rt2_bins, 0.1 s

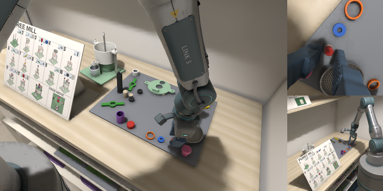R 475 -253 52, 14 8 -99, 85 49 16, 23. Base. Camera 113 -322 546, 64 36 -68, 54 -84 6

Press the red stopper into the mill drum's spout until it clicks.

0 128 129 128 128 128 128 190 128 128 128
